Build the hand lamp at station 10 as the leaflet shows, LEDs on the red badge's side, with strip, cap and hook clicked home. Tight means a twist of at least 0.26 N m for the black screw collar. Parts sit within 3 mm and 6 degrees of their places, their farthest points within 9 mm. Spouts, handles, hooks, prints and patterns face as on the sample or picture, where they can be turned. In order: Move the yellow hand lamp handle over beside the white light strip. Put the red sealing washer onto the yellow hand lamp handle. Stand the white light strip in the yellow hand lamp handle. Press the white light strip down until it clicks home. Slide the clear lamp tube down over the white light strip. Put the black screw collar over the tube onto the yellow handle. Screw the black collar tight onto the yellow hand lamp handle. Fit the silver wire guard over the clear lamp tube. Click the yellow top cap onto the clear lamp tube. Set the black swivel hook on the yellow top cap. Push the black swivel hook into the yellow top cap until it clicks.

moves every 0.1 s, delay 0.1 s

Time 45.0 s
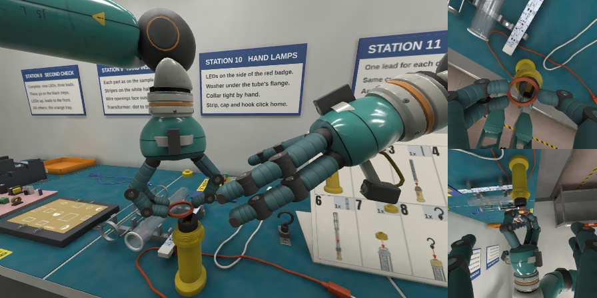C511 R510519299417550525471500404126t500425645i512574647m488574647e626497252 L484537306501600503596498528033t500527630i512477631m488476630e413469281

L505498502
L505498502
L504498502
L503498501499500499500
hold
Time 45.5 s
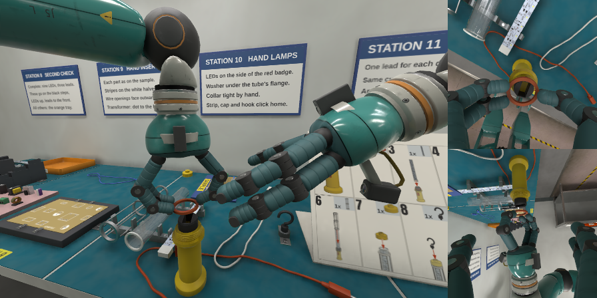C511 R510519299417550525471500404126t500425645i512574647m488574647e626497253 L486536307502600502596497528033t500527630i512477631m488476630e414469282

L500500499500500500500
hold
L500501500
L501505499
L502509497500500501500
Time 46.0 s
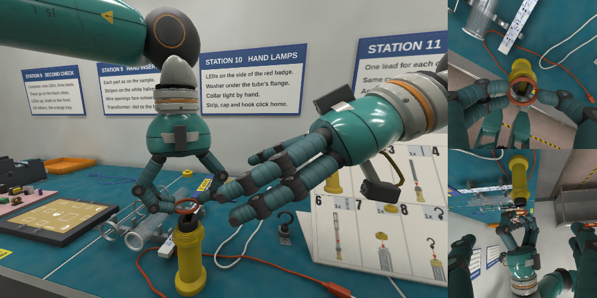C511 R510519299417550525471500404126t500425645i512574647m488574647e626497253 L487536307503600502596497528033t500527630i512477631m488476630e414469282

L502509496
L501508498
L500507499
L500506500
L500506500
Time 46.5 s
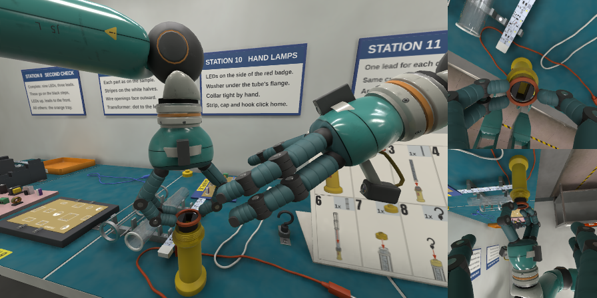C511 R510519299417550525471500404126t500425645i512574647m488574647e626497253 L487540306502600502596498528033t500527630i512477631m488476630e415472283

L499507500
L500507500
L500506500501500500500
hold
L500501500
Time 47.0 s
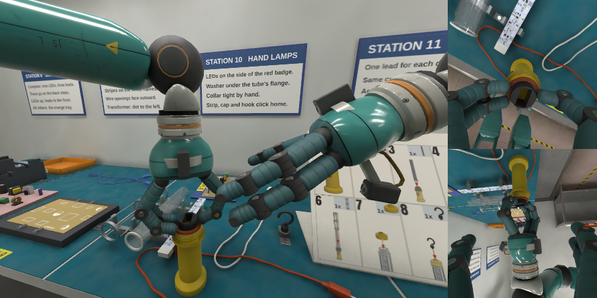C511 R510519299417550525471500404126t500425645i512574647m488574647e626497253 L487544306502600503596498528033t500527630i512477631m488476630e415474283

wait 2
Lt500498500i500502500m500501500
Lt500500501i500501500m500501500
Lt500502500i500498500m500498500
Lt500503500i500497500m500497500
Lt500505500i500495500m500495500
Lt500506501i500491502m500492502
Lt500508508i500486511m500486511
Lt500508509i500488510
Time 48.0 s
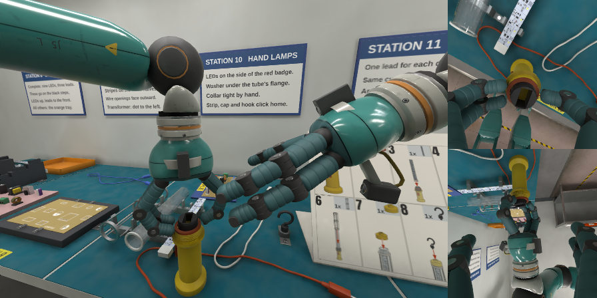C511 R510519299417550525471500404126t500425645i512574647m488574647e626497253 L487544306502600503596498528043t500532630i512472631m488472631e415474282

Lt500506508
hold
hold
hold
hold
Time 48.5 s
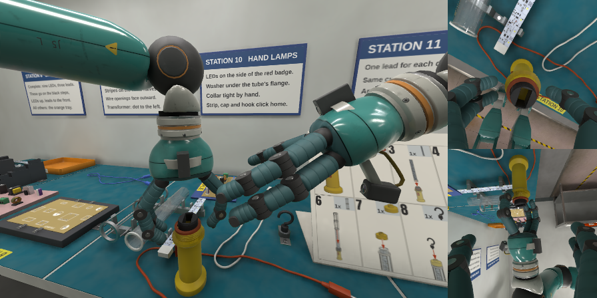C511 R510519299417550525471500404126t500425645i512574647m488574647e626497253 L487544306502600503596498528063t500540640i512460641m488460642e415474283

hold
Lt500501500
hold
L500497500
L500491500
L500484500
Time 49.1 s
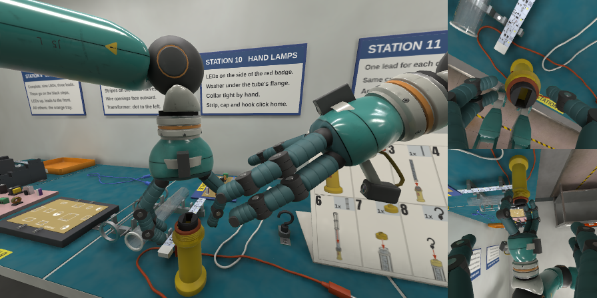C511 R510519299417550525471500404126t500425645i512574647m488574647e626497253 L487543306502600503596498528064t500541640i512460641m488460642e415473283

L500479500
L500474500
L500470500
L500472500
L500480500
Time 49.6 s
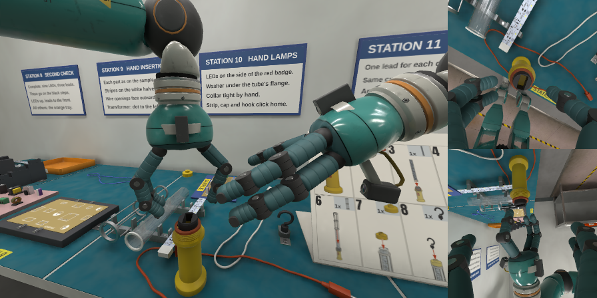C511 R510518299417550525471500404126t500425645i512574647m488574647e626497253 L487531306502600503596497528064t500541640i512460641m488460642e415467282

L500488500
hold
hold
hold
hold
L498503506499502500500t500498497i500504494m500504494
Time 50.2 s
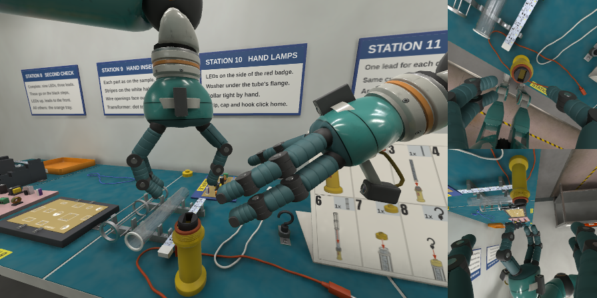C511 R510519299417550525471500404126t500425645i512574647m488574647e626497253 L487525306502600503596498528064t500541640i512460641m488460642e415464282

L495506513499506501500t500491492i500512489m500512489
L491510521500510502500t500489489i500512490m500512490
L488514529500514502500t500491492i500511494m500511494
L486518535499516502500t500495496i500509498m500509498
L485520539499518502500i500505500m500505500
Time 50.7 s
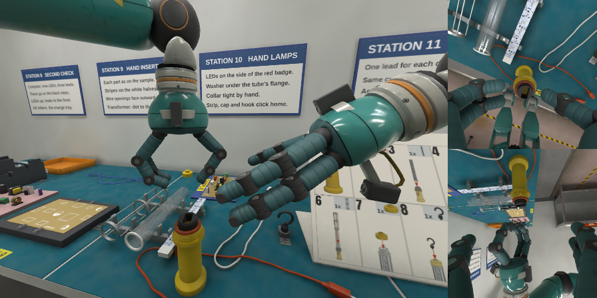C511 R510519299417550525471500404126t500425645i512574647m488574647e626497253 L484529315500600502599500514041t500530630i512473631m488472631e416467282

L484521540500519502500t500497500i500504500m500504500
L485523538500518502500t500494500
L488526530500514501500t500495500i500501500
L493526520500510501500t500495499i500501499m500501499
L496522509t500501500i500500501m500501500
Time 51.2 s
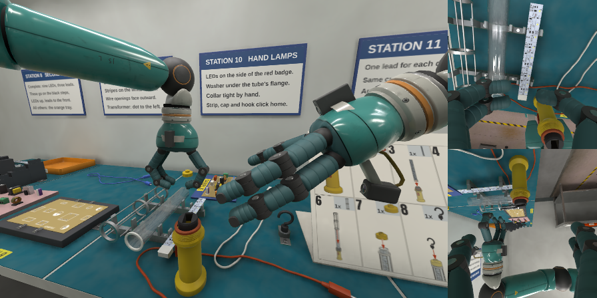C511 R510519299417550525471500404126t500425645i512574647m488574647e626497253 L476541335497600500598503483028t500524629i512479630m488479631e422475285

L499515502t500500499i500502499m500502499
L500508500501500500500t500499500i500500501m500500501
Li500501500m500501500
Lt500499501i500500501m500500501
L500500500
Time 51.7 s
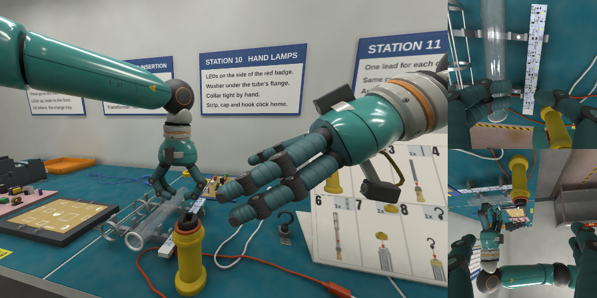C511 R510518299417550525471500404126t500425645i512574647m488574647e626497253 L475549337496600501598504478025t500522629i512479631m488480631e424478285

L500501500
L503506499
L506512498500501500500
L509521498
L510527498500501500500
L506527498500501500500
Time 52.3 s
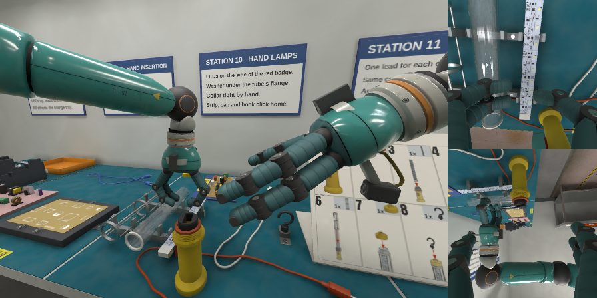C511 R510519299417550525471500404126t500425645i512574647m488574647e626497253 L477554337496600501597504477026t500522630i512479631m488480631e426481285

L502521499
L500515499
L500510500
hold
Li500499500
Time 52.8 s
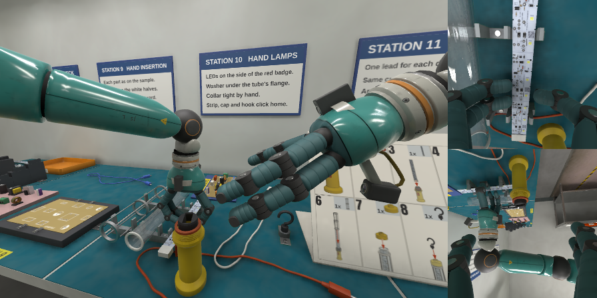C511 R510518299417550525471500404126t500425645i512574647m488574647e626497253 L479564336496600501597504477025t500522630i512480631m488480631e429487285

Lm500499500
hold
Lt500495500i500504500m500504500
Li500505500m500505500
L500500500t500495500i500505500m500505500
L501500499t500501500i500501500m500501500
Lt500499499i500501499m500501499
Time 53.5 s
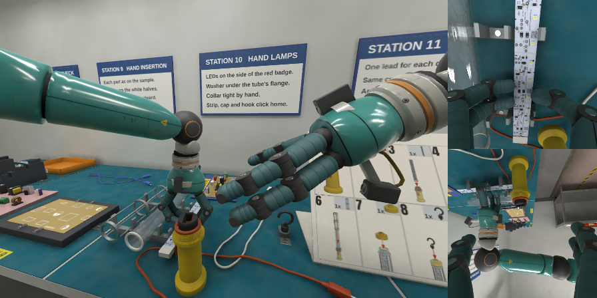C511 R510519299417550525471500404126t500425645i512574647m488574647e626497253 L479564336496600501597504477019t500519630i512483631m488483631e429487285

Lt500498497i500502498m500502498
Lt500497498
Lt500497499i500503499m500503499
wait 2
Lm500504499
Li500504499
L501500500
L501496500
L501492500
L501488500
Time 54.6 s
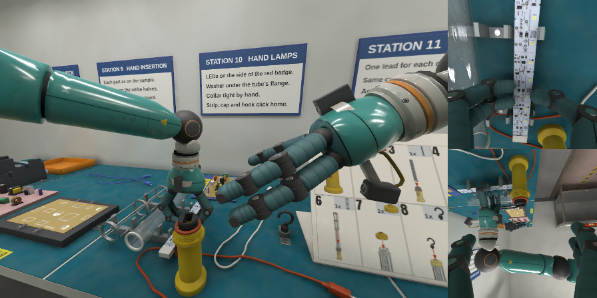C511 R510519299417550525471500404126t500425645i512574647m488574647e626497253 L479564336496600501597504477017t500518629i512484631m488484631e429487285

L501483500
L500477501t500497499
L500474500
L500476500
L499482500
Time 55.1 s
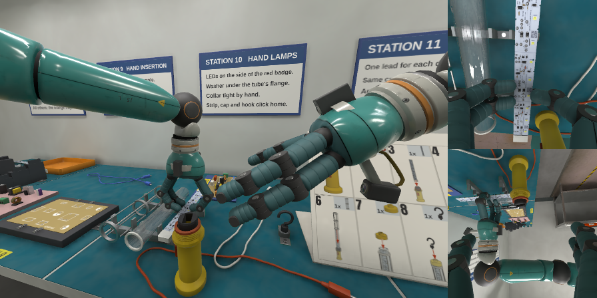C511 R510518299417550525471500404126t500425645i512574647m488574647e626497253 L479554336496600501597504477017t500518630i512484631m488484631e427481285

L500491500
hold
L500500500
hold
hold
hold
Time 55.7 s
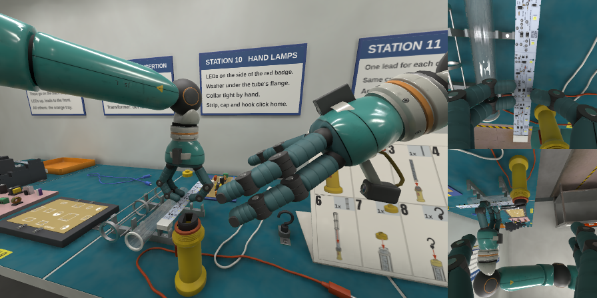C511 R510519299417550525471500404126t500425645i512574647m488574647e626497253 L479549336496600501597504477017t500518630i512484631m488484631e426479285

L500494500501503497500
L500486499502506493500
L499478497503509489500
L499472496504512486500
L499468496505514484500
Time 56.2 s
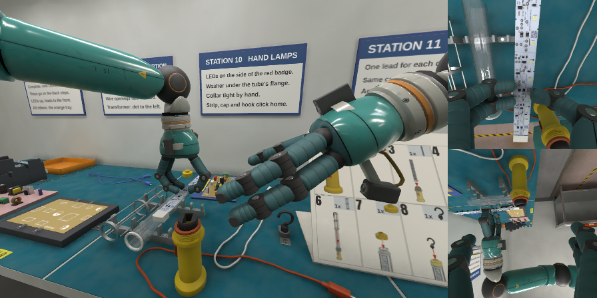C511 R510518299417550525471500404126t500425645i512574647m488574647e626497253 L479543335506600504595496469017t500518630i512484631m488484631e420477284

L499468496505514483500e468493487
L499468496504514483500
L499468496504514483500
L499468496505514483500
L499468496505513483500
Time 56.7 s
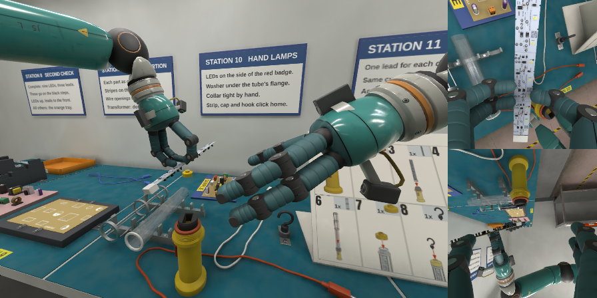C511 R510519299417550525471500404126t500425645i512574647m488574647e626497253 L480524333541591507576471442017t500518630i512484631m488484631e403474277

L500469496505513484500
L501469495506513483500
L501469493507513483500
L501470492508512483500
L501470491509511483500
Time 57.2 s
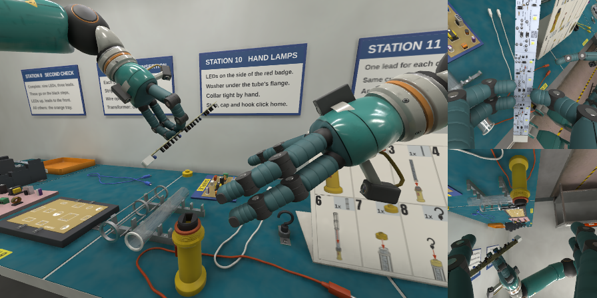C511 R510519299417550525471500404126t500425645i512574647m488574647e626497252 L480506330568573504547460422017t500518630i512484631m488484631e394477271

L502471490509511483500
L503474488510510483500
L503479488511508483500
L503486488512507483500
L503495489512507483500
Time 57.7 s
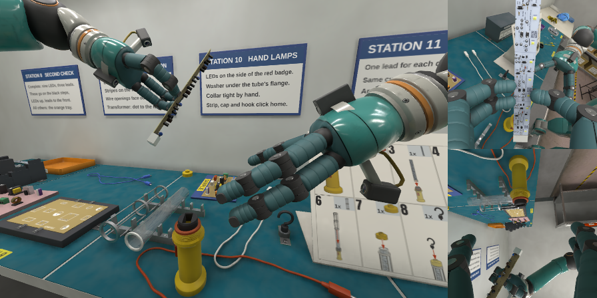C511 R510519299417550525471500404126t500425645i512574647m488574647e626497253 L482491324588547502520466408017t500518630i512484631m488484631e388484265

L503505490512506483500
L502514491513505483500
L502524492514504483500e502545482
L503530491513504483500e507549481
L504531486513503483500e510549478
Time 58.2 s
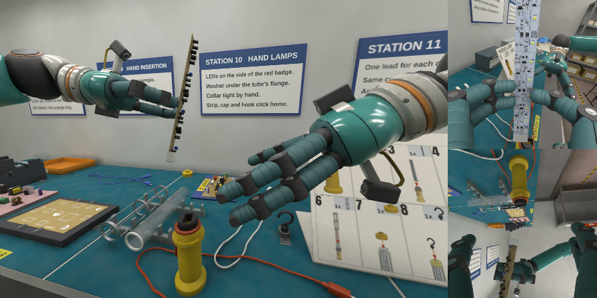C511 R510519299417550525471500404126t500425645i512574647m488574647e626497253 L484497318598517501503487401017t500518630i512484631m488484631e387504258

L505529481511503485500e511545476
L506522475507502491500
L506518474
L504515483e501514485
L501514495e507514492
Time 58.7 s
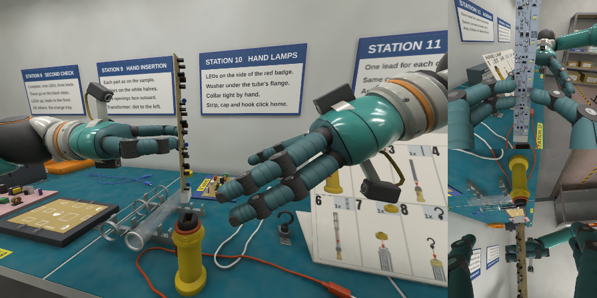C511 R510518299417550525471500404126t500425645i512574647m488574647e626497253 L486509308600500499499500400017t500518630i512484631m488484631e390524245

L501509500e507510497
hold
L500500500
hold
L499501500
L500504500501500500500
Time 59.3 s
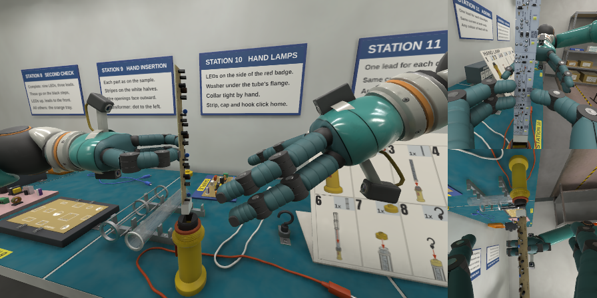C511 R510518299417550525471500404126t500425645i512574647m488574647e626497253 L487513307600500498498500400017t500518630i512484631m488484631e392528243

L500508500
L500508500
L500506500
L500506499
L500506499
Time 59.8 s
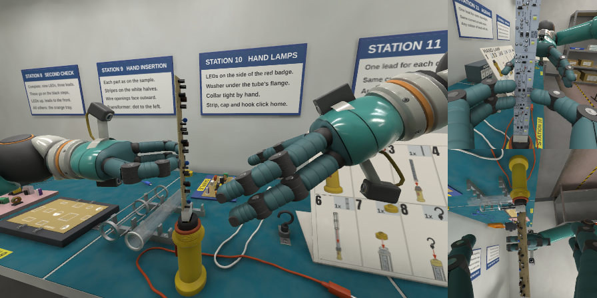C511 R510518299417550525471500404126t500425645i512574647m488574647e626497253 L486516307600500499499501400017t500518630i512484631m488484631e393529242

L500507500
L500507500
hold
hold
hold
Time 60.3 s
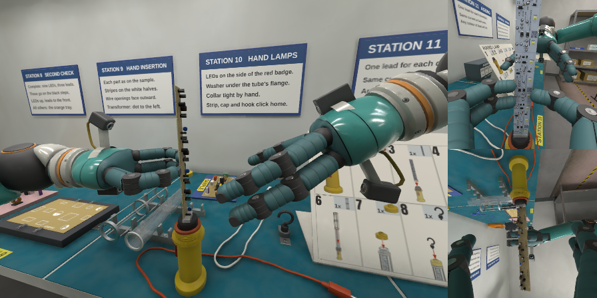C511 R510518299417550525471500404126t500425645i512574647m488574647e626497253 L487519306600500498499501400017t500518630i512484631m488484631e394531241

Lt500498499i500502499m500501499
Lt500500501i500501500m500501500
Lt500502500i500498500m500498500
Lt500503500i500497500m500497500
Lt500505499i500495500m500495500
Lt500508500i500491500m500491500
Lt500516501i500484502m500484502
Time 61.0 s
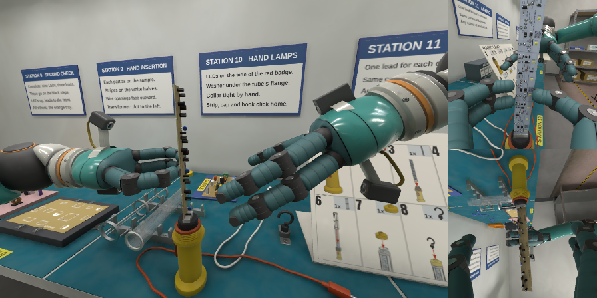C511 R510518299417550525471500404126t500425645i512574647m488574647e626497253 L487519306600500499499501400021t500520630i512483631m488483631e394531241

L499500500t500515507i500482510m500482510
L495498501t500514511i500487510
L490495501500500502500i500493507m500492507
L491491500500500508500i500496504m500496504
L494486499500500515500i500497502m500497502
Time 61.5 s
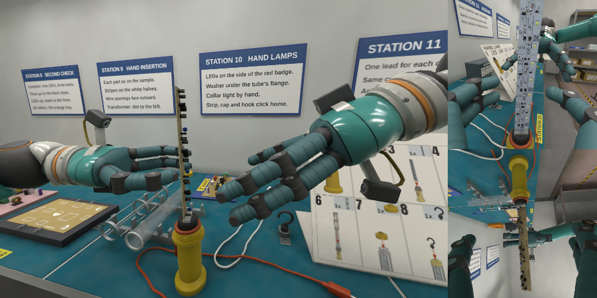C511 R510518299417550525471500404126t500425645i512574647m488574647e626497253 L484518307600501499499501400062t500541640i512462641m488462640e392529241

L497484499500500521500
L499483499500500525500
L500484500500500526500
L501486500500500527500
L502488500500500526500
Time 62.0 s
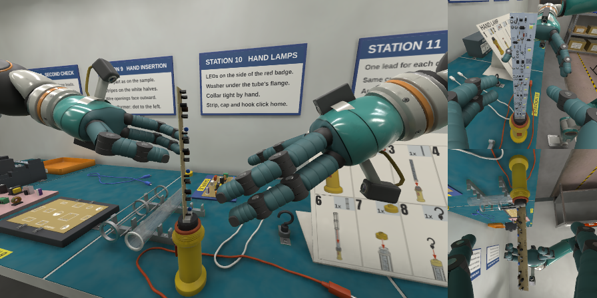C511 R510518299417550525471500404126t500425645i512574647m488574647e626497253 L483510306592539499498500400065t500542642i512459642m488459642e383507251

L503490500501500526500
L504493500501500527500
L505494500500500527500
L506495500500500526500
L506495500501500526500
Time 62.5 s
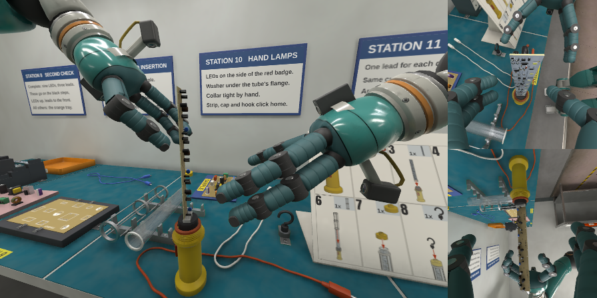C511 R510518299417550525471500404126t500425645i512574647m488574647e626497253 L484507306562579499498500400065t500542641i512459642m488459642e389484266

L506495500501500527500
L505495500500500526500
L505496500500500524500
L505497500501500521500e535475514
L504498499501500516500e527478509
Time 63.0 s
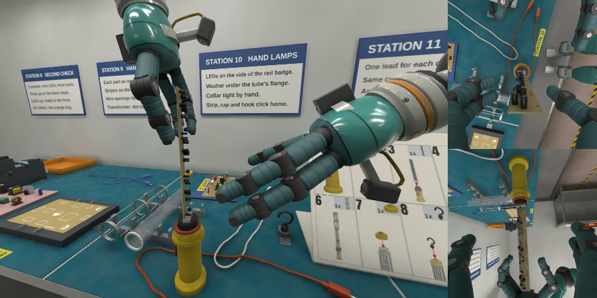C511 R510518299417550525471500404126t500425645i512574647m488574647e626497253 L485505306517598499499500400065t500542641i512459642m488459642e408468279

L502498499500500510500e517484504
L501500500500500505500
hold
hold
hold
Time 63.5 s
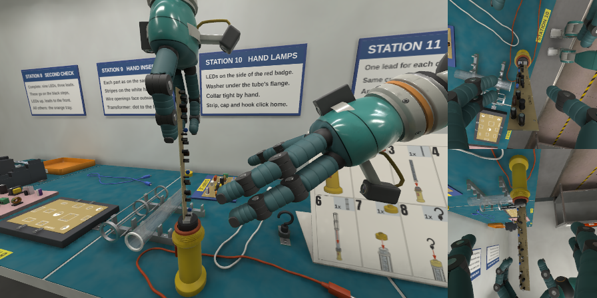C511 R510519299417550525471500404126t500425645i512574647m488574647e626497252 L486505306500600500499500400065t500542641i512459642m488459642e417461282

Lt500501500
Lt500505502i500495502m500495502
Lt500516506i500485505m500485505
Lt500525506i500474505m500474505
Lt500525502i500475502m500475502
Li500485500m500486500
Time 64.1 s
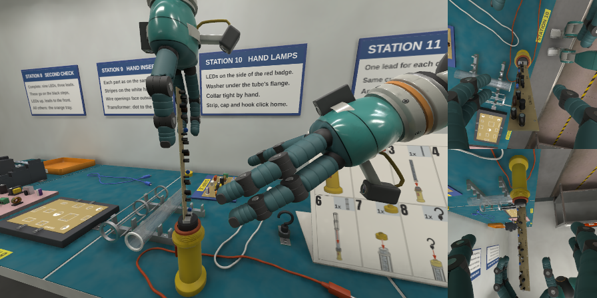C511 R510519299417550525471500404126t500425645i512574647m488574647e626497252 L486505306500600500499500400095t500557647i512444647m488444647e416461282

Lt500510498i500491499m500491499
Lt500505499
hold
L500501500t500495500i500504500m500505500
L500506499t500488500i500512500m500512500
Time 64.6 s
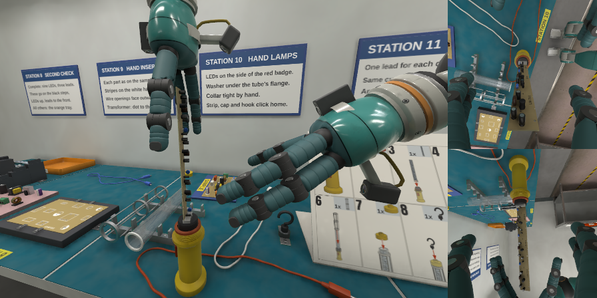C511 R510519299417550525471500404126t500425645i512574647m488574647e626497252 L486505306500600500499500400126t500575646i512426647m488426647e416461282

L500512499t500488500m500511500
L500515499t500490499i500510499m500510499
L500515499t500493499i500510499m500511499
L500512500t500495500i500511500m500511500
L500509500t500495500i500512500m500512500
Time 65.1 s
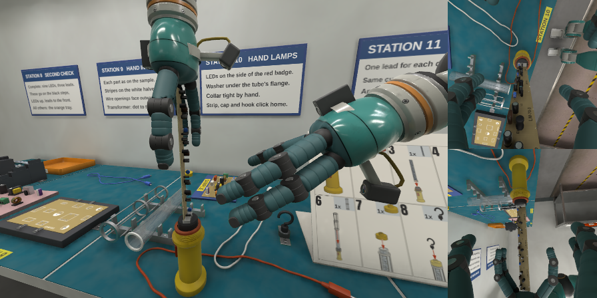C511 R510519299417550525471500404126t500425645i512574647m488574647e626497252 L486511306500600500499500400101t500560645i512442647m488442647e416464282

L500506500t500494500i500513500m500513500
L500505500t500492500i500512500m500512500
L500507500t500492500i500511500m500510500
L500509500t500491500i500505500m500505500
L500512500t500491500i500504500m500504500
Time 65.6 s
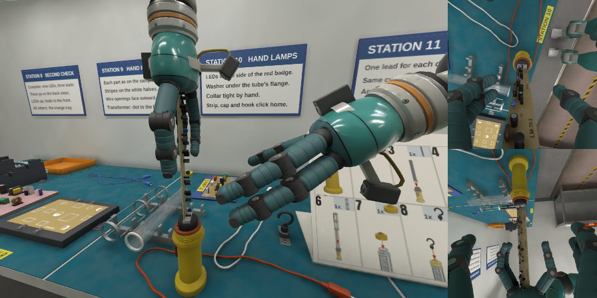C511 R510519299417550525471500404126t500425645i512574647m488574647e626497253 L486513306501600501499501400074t500550646i512459647m488459647e415466282

L499515500t500491500m500502500
L499517500t500501500i500502500m500502500
L498518500t500498500i500505500m500505500
L498519499i500501500m500501500
Lt500494500i500502500m500502500
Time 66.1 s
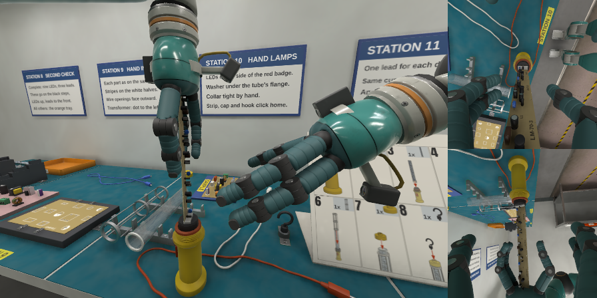C512 R509521301417550526470500404126t500425645i512574647m488574647e625499254 L486515309501600502498502400062t500543646i512463647m488464647e414468285

Lt500497500i500498500m500498500
Lt500498500
L498518500t500499500
L498513500
L498508500
L498502500
